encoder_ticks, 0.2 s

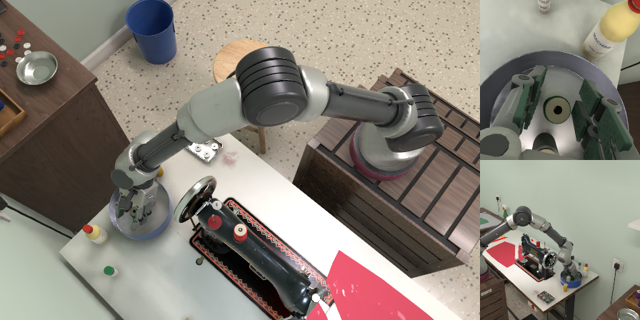R joints 37 49 86 44 28 -76, 841 -484 54, 51 2 -86, 4 -100 0, 44. Camera 854 -85 1138, -28 -24 -93, -66 75 0
2471,2605,3022,2544,2366,1188,44

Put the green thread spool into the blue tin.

2469,2588,3025,2526,2375,1210,44
